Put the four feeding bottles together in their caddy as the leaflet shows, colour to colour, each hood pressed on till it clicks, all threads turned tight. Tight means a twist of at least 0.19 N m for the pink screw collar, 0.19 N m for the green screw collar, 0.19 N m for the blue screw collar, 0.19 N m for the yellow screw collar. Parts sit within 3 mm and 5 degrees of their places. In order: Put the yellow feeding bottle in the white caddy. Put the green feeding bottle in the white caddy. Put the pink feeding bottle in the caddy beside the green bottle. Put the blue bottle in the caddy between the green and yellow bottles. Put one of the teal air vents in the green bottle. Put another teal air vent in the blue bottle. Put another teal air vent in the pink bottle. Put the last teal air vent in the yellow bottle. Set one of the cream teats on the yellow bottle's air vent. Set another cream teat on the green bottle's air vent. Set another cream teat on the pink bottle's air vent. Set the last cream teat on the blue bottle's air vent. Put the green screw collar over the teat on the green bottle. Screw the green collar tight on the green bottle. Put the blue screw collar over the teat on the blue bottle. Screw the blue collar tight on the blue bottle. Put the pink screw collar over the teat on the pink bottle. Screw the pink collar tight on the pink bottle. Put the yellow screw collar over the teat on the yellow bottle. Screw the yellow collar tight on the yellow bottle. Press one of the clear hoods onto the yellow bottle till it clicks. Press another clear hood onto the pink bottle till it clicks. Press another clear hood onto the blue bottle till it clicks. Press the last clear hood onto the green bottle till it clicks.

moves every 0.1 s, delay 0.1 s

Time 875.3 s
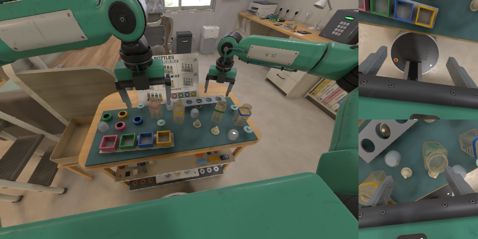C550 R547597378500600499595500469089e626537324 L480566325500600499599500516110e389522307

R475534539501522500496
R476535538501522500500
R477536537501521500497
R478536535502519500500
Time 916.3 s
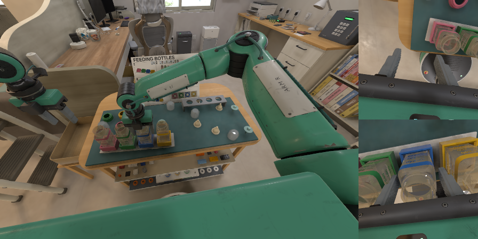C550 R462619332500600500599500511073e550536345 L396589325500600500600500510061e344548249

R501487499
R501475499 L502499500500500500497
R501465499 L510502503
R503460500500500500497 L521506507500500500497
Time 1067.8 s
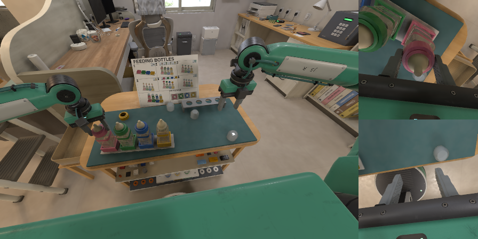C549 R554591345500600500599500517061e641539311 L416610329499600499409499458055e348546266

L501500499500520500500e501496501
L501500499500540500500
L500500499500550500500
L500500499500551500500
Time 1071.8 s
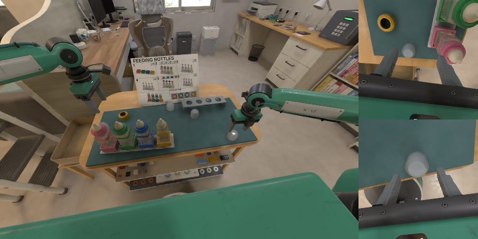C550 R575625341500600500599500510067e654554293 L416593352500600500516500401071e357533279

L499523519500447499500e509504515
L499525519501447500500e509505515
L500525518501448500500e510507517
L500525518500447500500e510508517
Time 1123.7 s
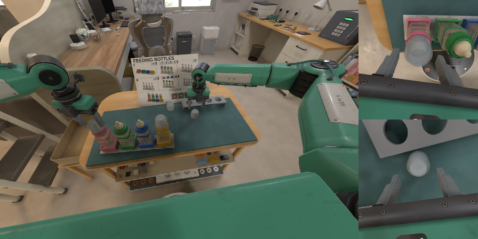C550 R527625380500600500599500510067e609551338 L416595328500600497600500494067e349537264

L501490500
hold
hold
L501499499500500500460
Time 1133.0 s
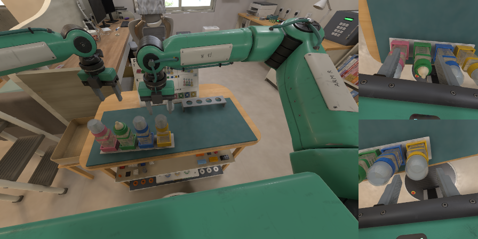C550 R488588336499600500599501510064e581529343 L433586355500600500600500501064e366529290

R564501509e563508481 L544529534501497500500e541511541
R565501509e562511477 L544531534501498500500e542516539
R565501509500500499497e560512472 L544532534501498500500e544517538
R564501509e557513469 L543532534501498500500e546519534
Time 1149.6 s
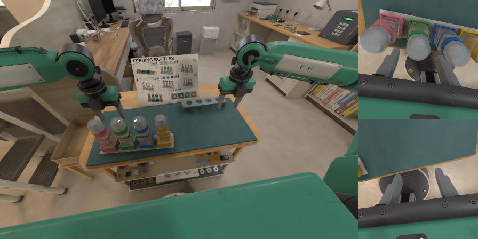C550 R553590347500600500599500511061e640541312 L439590331500600500599500511067e360528281

L500499499500500500460
L500499499500500500460
L500500499500500500468
hold
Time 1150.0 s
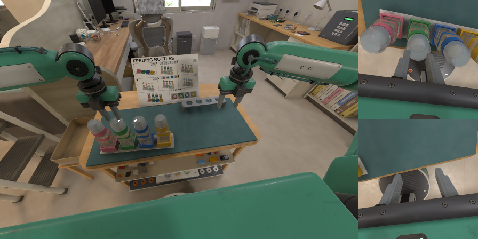C550 R553590347500600500599500511061e640541312 L439590331500600500599500511021e360528281

hold
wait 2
L500502499
L500505499
L499507499
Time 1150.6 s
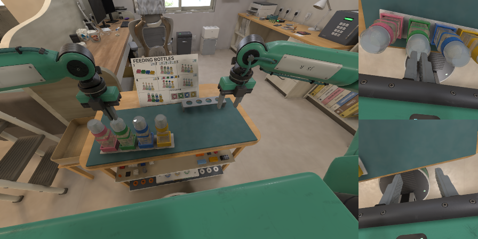C550 R553590347500600500599500511061e640541312 L439590331500600500599500511005e360528281

L499507499
L500506499
L500505499
L500506499
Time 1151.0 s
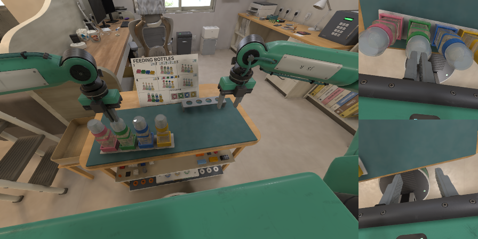C549 R553590347500600500599500511061e640541312 L439593331500600500599500511005e360530282

hold
hold
L500508499
L500509499
hold
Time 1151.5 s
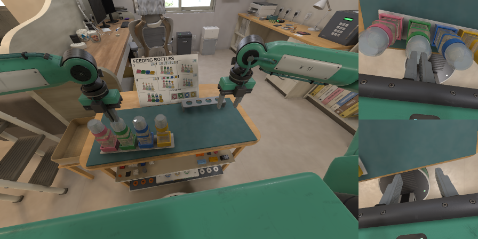C549 R553590347500600500599500511061e640541313 L439593332500600500599500511005e360530282

L500509499
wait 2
L500504499500500500540
L500500499500500500540
L500500498500500500540
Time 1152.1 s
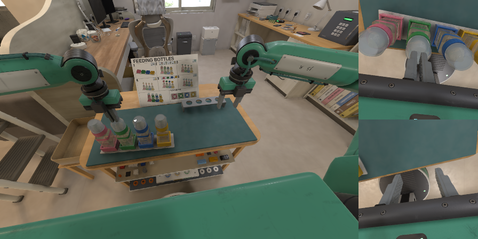C549 R553590347500600500599500511061e640541313 L439593332500600500599500511009e360530282

L500498498500500499535
L500489498
L500478499
L499471499
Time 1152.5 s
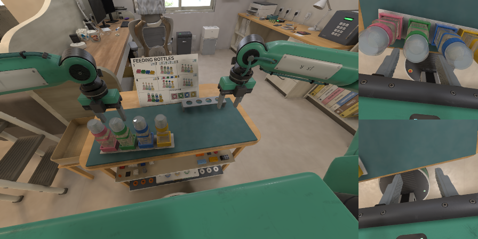C550 R554590347500600500599500511061e640540312 L439591331501600500599500511067e360530281

L497472498e502487495
L488483497
L477499496500500500494
L466514494
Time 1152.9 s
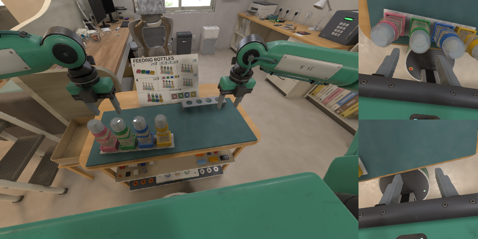C550 R553590347500600500599500511061e640540312 L437581331500600500599500511067e359525278

L461521493500500500496
L468519493
L479513495
L490506498
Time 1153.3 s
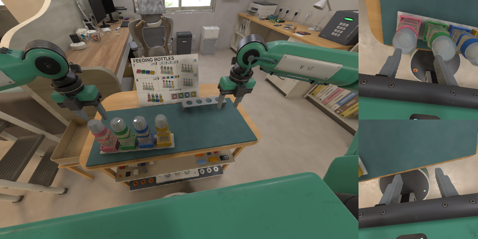C549 R554590347500600500599500511061e640540312 L423588328501600500599499511060e352533268

L497502499
hold
hold
L500489499500500501505e501493500
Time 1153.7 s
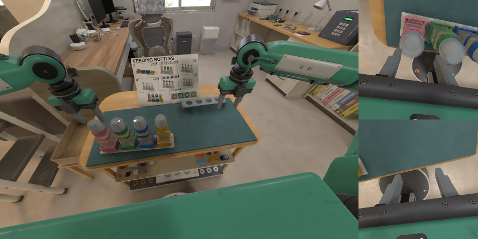C550 R553590347500600500599500511061e640540312 L420590328500600500599500511060e350535266

L499479499500500500513e501491498
L494469497501500500500e500490493
L488465494500500500518e498492489
L482465492e496494485
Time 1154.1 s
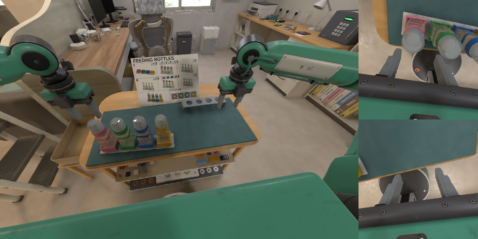C550 R553590347500600500599500511061e640540312 L419583328500600500599500511060e350532264

L479468491500500500520
L481475492
L487483494
L494491497
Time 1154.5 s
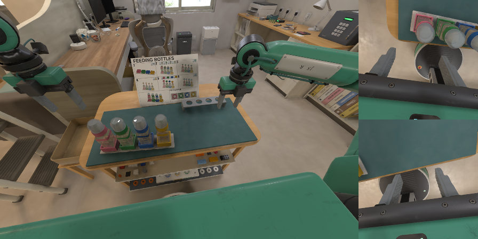C549 R554590347500600500599500511061e640540312 L411570325500600500599499511080e348530257

hold
hold
hold
hold
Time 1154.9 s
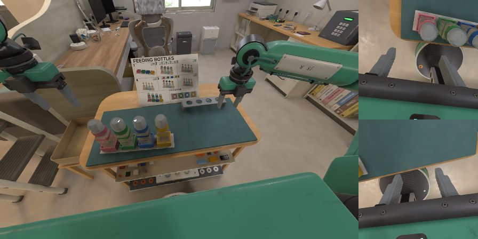C549 R553590347500600500599500511061e640540312 L410568324500600500599500511080e348530256

hold
hold
hold
hold
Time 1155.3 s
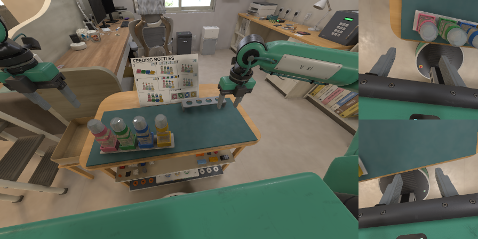C549 R553590347500600500599500511061e640540312 L410568324500600500599500511080e348530256

hold
hold
hold
hold
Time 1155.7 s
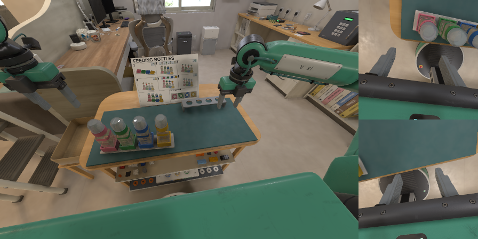C549 R553590347500600500599500511061e640540312 L410568324500600500599500511080e348530256

done
